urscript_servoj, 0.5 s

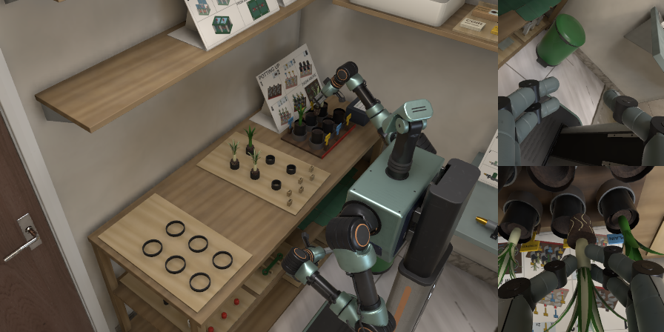R joints 41 46 85 44 -96 -91, 621 -518 197, 51 -3 -86, 7 100 0, 6, tips 0 -11 145, 12 12 146, -12 11 146. L joints -35 6 138 64 -97 55, 207 51 14, -8 -84 -53, -73 -31 60, 44, tips 0 31 145, 12 -30 147, -12 -30 147. Torso joints 609. Base. Camera -242 1081 1409, 46 -58 -67, -78 -62 0
servoj([0.7092, 0.8005, 1.4787, 0.7606, -1.6801, -1.5829]) # right
rq_move(243) # right
set_thumb([0.000, -0.011, 0.145]) # right
set_index([0.012, 0.012, 0.146]) # right
set_middle([-0.012, 0.011, 0.146]) # right
servoj([-0.6158, 0.1074, 2.4038, 1.1120, -1.6910, 0.9678]) # left
rq_move(166) # left
set_thumb([0.000, 0.031, 0.145]) # left
set_index([0.012, -0.030, 0.147]) # left
set_middle([-0.012, -0.030, 0.147]) # left
set_torso([0.609])
set_base([0.000, 0.000, 0.0000])

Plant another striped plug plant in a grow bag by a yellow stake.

servoj([0.8370, 0.7103, 1.2211, 0.6240, -1.5967, -1.7276]) # right
rq_move(255) # right
set_thumb([0.000, -0.004, 0.142]) # right
set_index([0.012, 0.007, 0.144]) # right
set_middle([-0.012, 0.005, 0.144]) # right
servoj([-0.6177, 0.1079, 2.4053, 1.1120, -1.6900, 0.9667]) # left
rq_move(165) # left
set_thumb([0.000, 0.031, 0.146]) # left
set_index([0.012, -0.031, 0.147]) # left
set_middle([-0.012, -0.031, 0.147]) # left
set_base([0.000, 0.000, -0.0006])
